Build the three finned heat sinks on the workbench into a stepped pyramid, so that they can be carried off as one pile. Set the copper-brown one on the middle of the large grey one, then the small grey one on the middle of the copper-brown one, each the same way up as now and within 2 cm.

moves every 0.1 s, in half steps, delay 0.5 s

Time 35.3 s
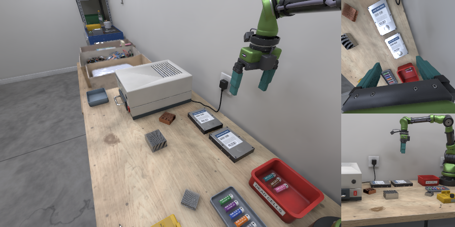C537 R558567365498600501597501523094e567504287

hold
R492502505
R477506513503498501500
R459512525507492503500
R440518537512482504500
R429524544518476505500
R426530544522472507500
R426532544523472509500
R426536544524470511500
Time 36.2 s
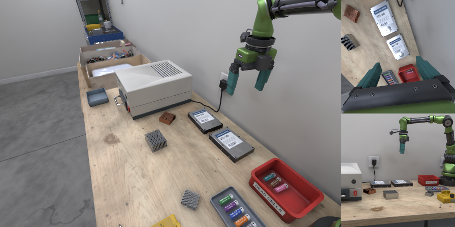C537 R553568367498600503597502525094e564506289

R426538544522470512500
R427540542521470515500
R429542541521470515500
R430546539520470516500
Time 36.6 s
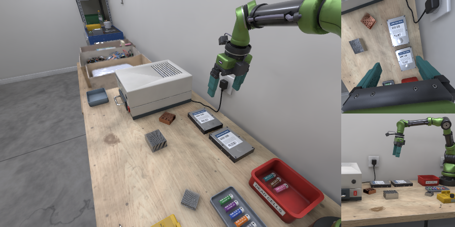C537 R538574377491598516590501544094e558510292

R430548539518470517500
R431548538518470517500
R432550535518472520500
R434552534516472521500
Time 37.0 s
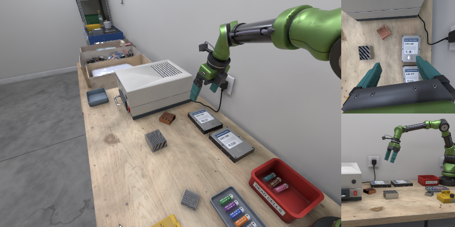C537 R522583386478594527578501562094e554514296

R440558532514476517500
R443560530510482512500
R451556524504490507500
R466548517502496503500
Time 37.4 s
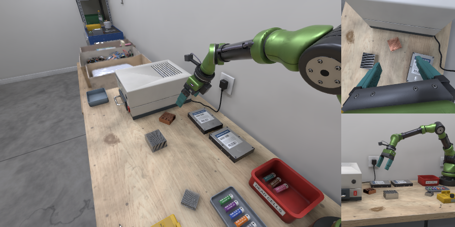C537 R508593394460586532563501578094e552520305

R480534513
R488520508
R495512503
R497506502
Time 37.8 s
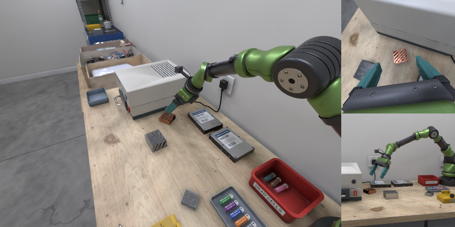C537 R496605400449580531552500585094e550529315

R498504501
hold
hold
hold
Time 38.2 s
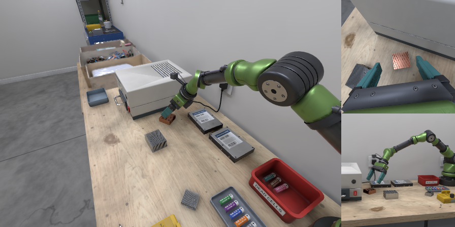C537 R493611402448580531552500586094e549533317

R497510507500500500490
R493524514
R488542518
R485552517
R487548513
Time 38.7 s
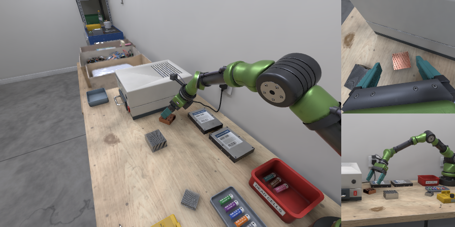C537 R493611402448580531552500586094e549534318

R489538509
R492524505
R495514503
R498506501
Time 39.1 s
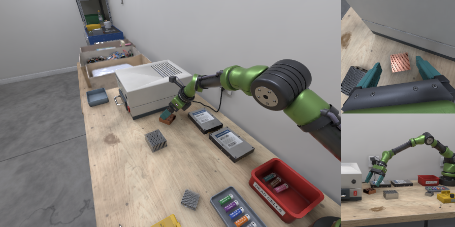C537 R491618405448580531552500586084e547541322

R500504500
hold
hold
hold
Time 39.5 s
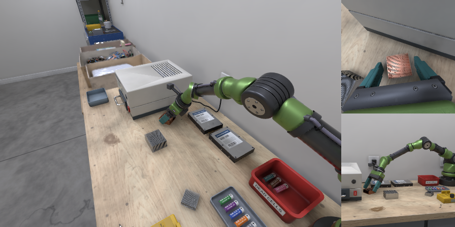C537 R488625406448580531552500586084e546546324

R500500500500500500460
R500500500500500500460
R500500500500500500460
R500500500500500500460
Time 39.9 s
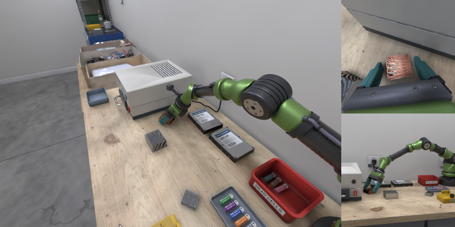C537 R488625406448580531552500586084e546546324

R500500500500500500460
R500500500500500500490
R500492500500500500490
R499476498500498500490
R497460495500490500500
R495452489500478500500
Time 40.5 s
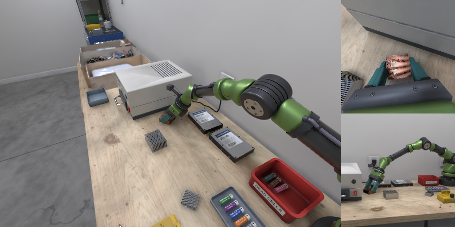C537 R488625407448580531552500586060e546546324

R495452482500468500500
R494456476501462502500
R491462468501462502500
R491468465500462500500
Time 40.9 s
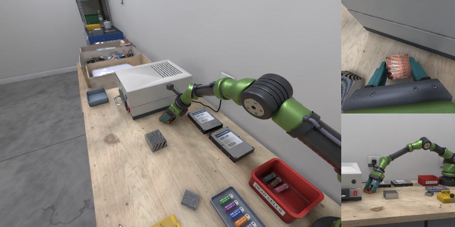C537 R488623406448580530551500586060e547544323

R490474459500462500500
R490480456500462500500
R489486454500462500500
R488490453500462500500
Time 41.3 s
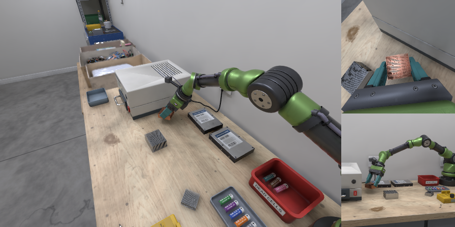C537 R487614402442580518529500596060e551541325

R490496452498462501500
R490498452498462501500
R491504453500462500500
R489506454500464500500
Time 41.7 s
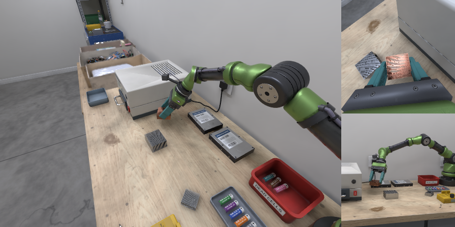C537 R485608393440580501501500600060e552540326

R489510457500468500500
R490510466500478500500
R492508477500488500500
R496504486
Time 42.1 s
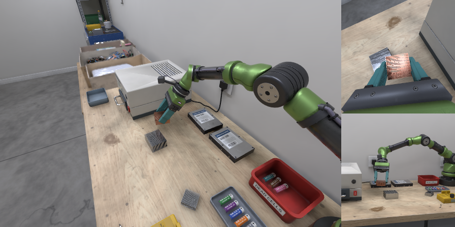C537 R483608383442580484473500596060e552541327

R498502494498498501500
hold
R500498500500500500500
R500498500
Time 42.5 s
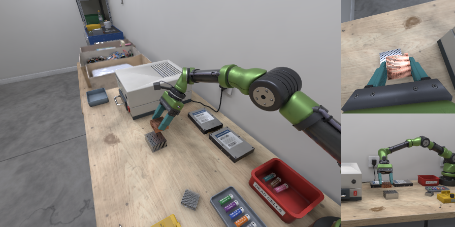C537 R480610374446580473454500589060e551543326

hold
R497500495
R492502484
R489506476500498500500
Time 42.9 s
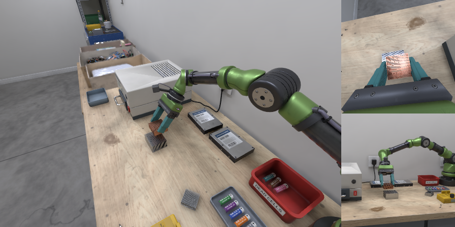C537 R480611373447579471453500588060e551543326

R488512474
R490514478
R493514486
R495514492
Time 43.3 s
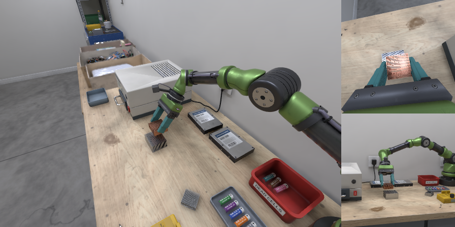C537 R479611372447580472453500588060e550543326

R497512495
R499508498
R500504500
R500502500
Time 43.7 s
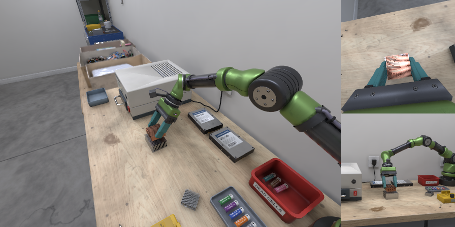C537 R477614367447580471452500588060e549541324

hold
hold
R500502500500500500510
hold
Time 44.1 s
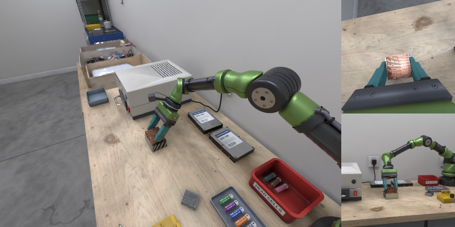C537 R477616366447580471452500588060e548542324

hold
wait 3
R502492499500500500511
R505480497
R515464483500496500500
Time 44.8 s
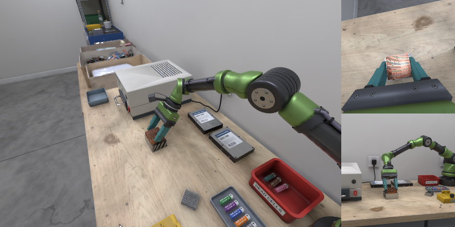C537 R477617366447580471452500588070e548542324

R530452461500492500500
R543452438502484499500e520428458
R552460423502474496500
R558472412502468496500
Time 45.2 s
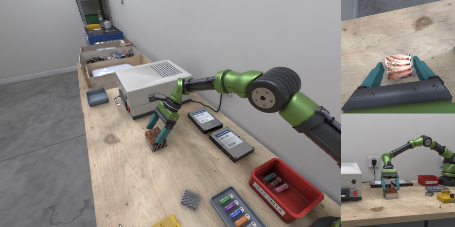C537 R477615366447580471452500588081e549541323

R559482407501466497500
R559492404501464497500
R559498404502464496500
R558506405502464496500
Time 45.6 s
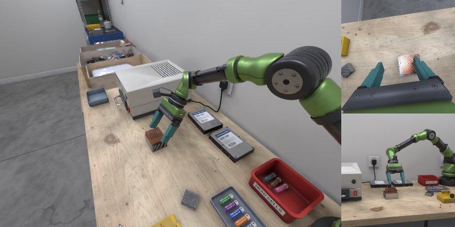C537 R485605355451580466443499582081e553527315

R555512405502464496500
R552520411502466496500
R544528421501472497500
R533530438501480497500
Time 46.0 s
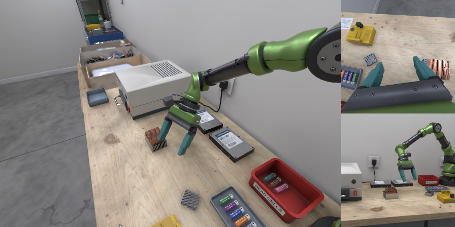C537 R498603335462582457424499565081e560516307

R520530458502488499500
R510526475
R506520487
R501512494
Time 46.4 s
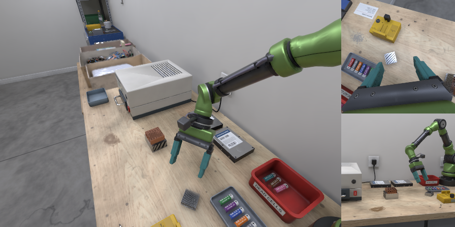C537 R508607316474583451411500546081e564510300

hold
R500504500
hold
hold
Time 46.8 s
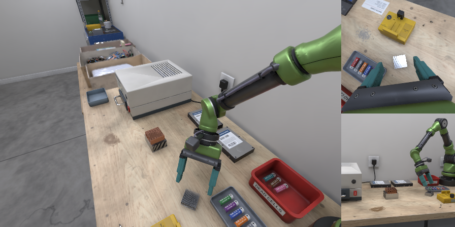C537 R511612310477584450409500541081e564510299

hold
R497512499500500500488
R493524500
R492538495
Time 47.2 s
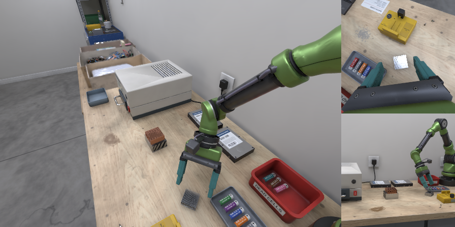C537 R511613309477584450409500541081e563510299

R492546491
R493542490
R495530492
R497520495500500500500
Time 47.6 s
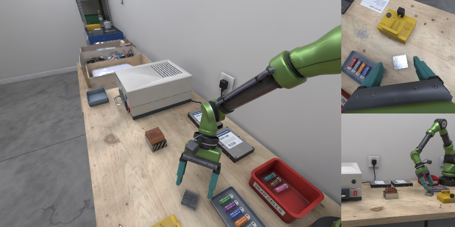C537 R510616309477584450409500541081e562511300

R498512497
R499506498
hold
R500502500
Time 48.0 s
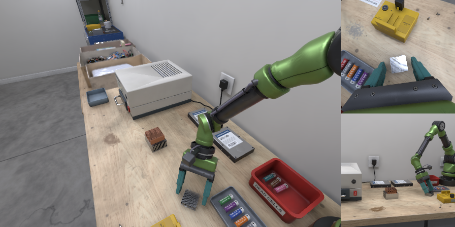C537 R509624308477584450409500541069e558515303

hold
hold
hold
R500498500500500500460
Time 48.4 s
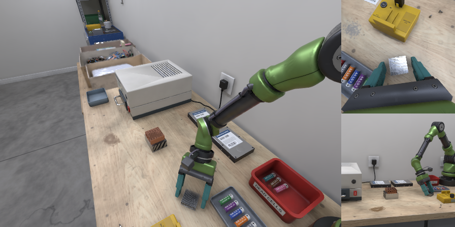C537 R509626307477584450409500541069e557516304

R500500500500500500460
R500500500500500500460
hold
R500500500500500500460
R500500500500500500460
R500500500500500500490
R500500500500500500490
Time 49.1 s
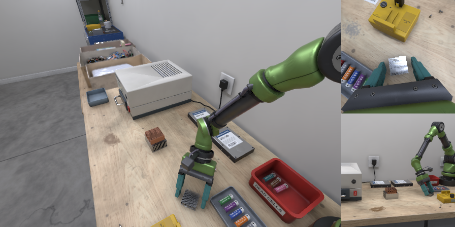C537 R509626307477584450409500541061e557516304

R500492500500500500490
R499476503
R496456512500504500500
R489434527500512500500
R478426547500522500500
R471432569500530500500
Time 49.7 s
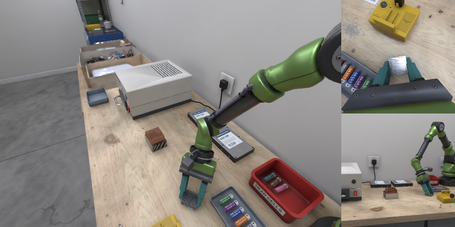C537 R509626307477584450409500541044e557516304

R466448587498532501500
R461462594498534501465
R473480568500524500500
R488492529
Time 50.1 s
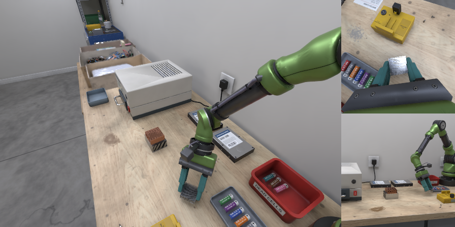C537 R507615311474584452412500547045e562511300

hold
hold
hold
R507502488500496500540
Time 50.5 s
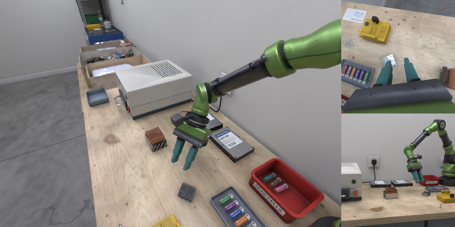C537 R500605329464583458425500566033e561513304

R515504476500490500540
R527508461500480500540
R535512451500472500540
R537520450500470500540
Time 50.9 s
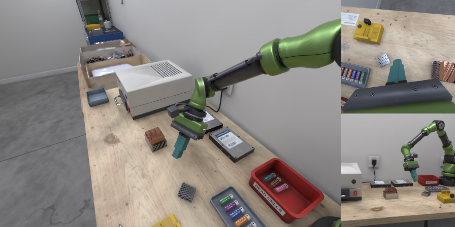C537 R499604331463583459426500567000e561513304

R530526454500472500540
R519528466499480498540
R509524477499488498526
R504518488
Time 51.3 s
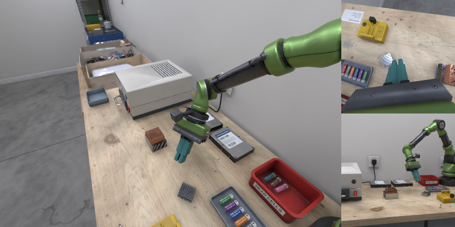C537 R503606325467583456419500559018e563511302

R501512494
R499508498
R499504498
hold
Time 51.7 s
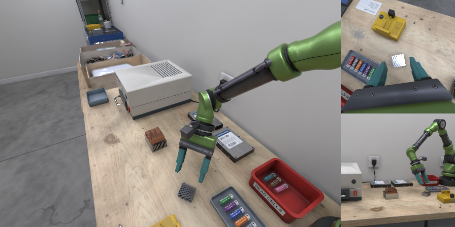C537 R509611316476583450410500544076e562512302

hold
hold
R497512499500500500488
R494524499
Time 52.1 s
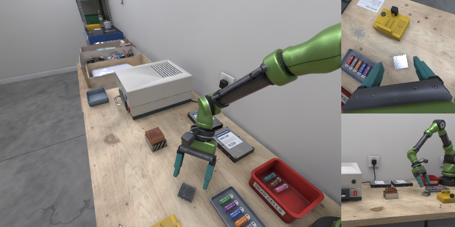C537 R509613315476583450410500543080e562512302

R491538494
R490546492
R492544491
R495532492
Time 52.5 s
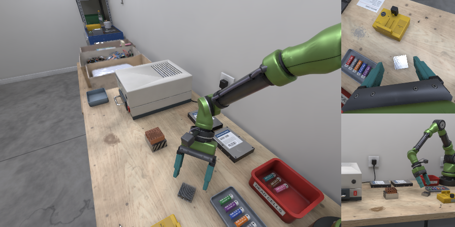C537 R509614315476583450410500543080e561513303

R497518492
R498510497
R499506498
hold
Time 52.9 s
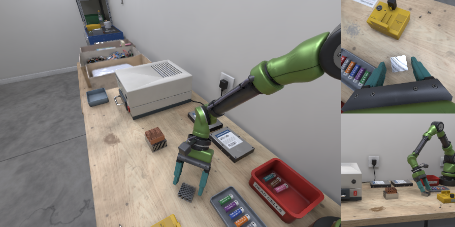C537 R507623313477583450410500543068e557517306

R500502500
hold
hold
hold
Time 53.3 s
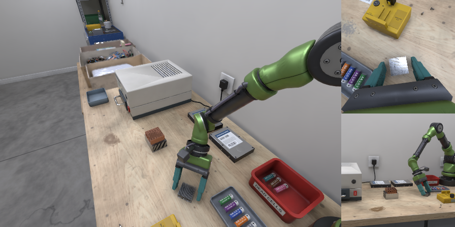C537 R506626312476583450410500543068e556518306

R500500500500500500460
R500500500500500500460
R500500500500500500460
hold
R500500500500500500460
R500500500500500500460
R500500500500500500490
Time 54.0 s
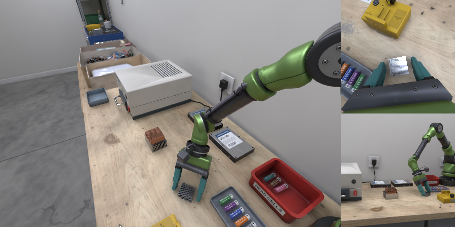C537 R506626312476583450410500543068e556518306

R500500500500500500490
R500492500500500500490
R499478503
R497458509500504500500
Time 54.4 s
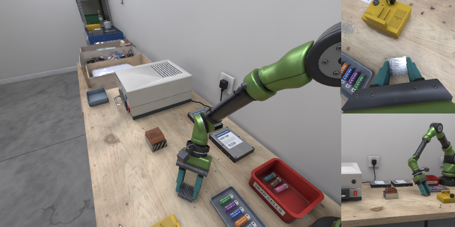C537 R506626312476583450410500543044e556518306

R491438520500512500500
R483428540500522500500
R474432560498528501500
R468444578498532501500
R464458588500534500500
R463472593500534500500
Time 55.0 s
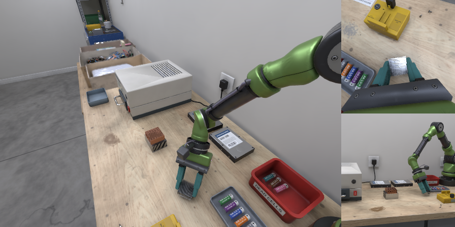C537 R506620314475583451411500545044e559514304

R461484597501534502500
R461494597501532502500
R460502593501532502500
R464506583500528500500
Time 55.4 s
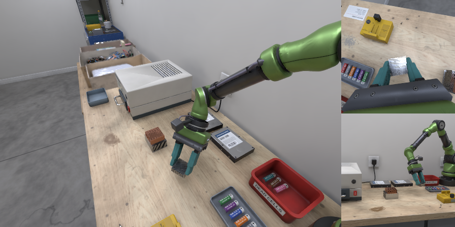C537 R500606327465583457422500563044e561514304

R470510567500522500500
R477512549503514501500
R483510533503508501500
R489506519
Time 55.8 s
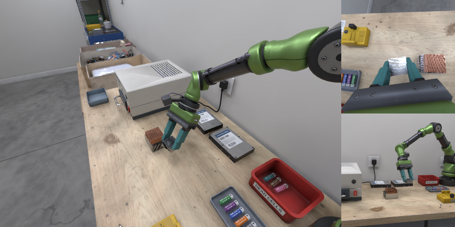C537 R492603348456583466439500580044e557521312

R495504510
R497502507
hold
hold
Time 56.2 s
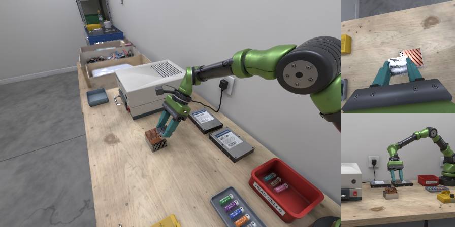C537 R486605361452583473451500587044e553528316

hold
R488502503
R475506509
R467510512
